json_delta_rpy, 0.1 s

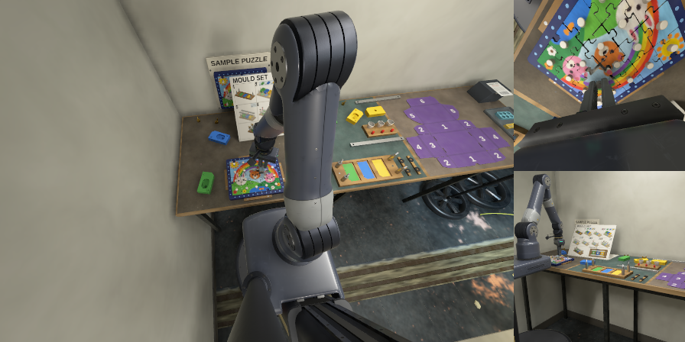R 401 58 61, -1 0 -100, 44 90 -1, 11. Base. Camera 24 144 732, 46 -7 -88, -15 -99 0

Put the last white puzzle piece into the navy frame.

{"arm": {"position": {"x": 0.6, "y": 0.1, "z": -1.8}, "rotation": {"roll": 0.0, "pitch": 0.0, "yaw": 0.3}, "grip": 0.06}}
